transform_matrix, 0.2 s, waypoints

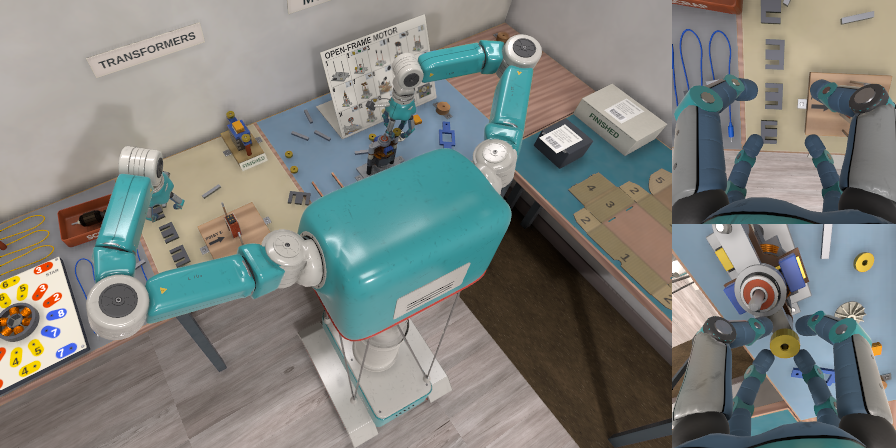R 370 -224 152, 0 1 -100, 40 -91 0, 30, tips 0 -22 123, 22 0 123, 0 22 123, -22 0 123. L 374 461 230, 32 3 -95, 73 -64 22, 60, tips 0 37 123, 37 0 123, 0 -37 123, -37 0 123. Base. Camera -385 391 1128, 47 -26 -84, -47 -88 1
right matrix: 0.915 0.404 -0.001 0.370 0.404 -0.915 0.005 -0.224 0.001 -0.005 -1.000 0.152; gripper: 0.030; thumb: 0.000 -0.022 0.123; index: 0.022 0.000 0.123; middle: 0.000 0.022 0.123; ring: -0.022 0.000 0.123
left matrix: 0.602 0.733 0.317 0.374 0.765 -0.643 0.034 0.461 0.229 0.221 -0.948 0.230; gripper: 0.060; thumb: 0.000 0.037 0.123; index: 0.037 0.000 0.123; middle: 0.000 -0.037 0.123; ring: -0.037 0.000 0.123
base: 0.000 0.000 0.000

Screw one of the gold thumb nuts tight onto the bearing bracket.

right matrix: 0.594 0.805 0.001 0.369 0.805 -0.594 0.011 -0.224 0.009 -0.006 -1.000 0.152; thumb: 0.000 -0.021 0.123; ring: -0.021 0.000 0.123
left matrix: 0.603 0.733 0.316 0.373 0.765 -0.644 0.034 0.461 0.229 0.221 -0.948 0.230; thumb: 0.000 0.038 0.124
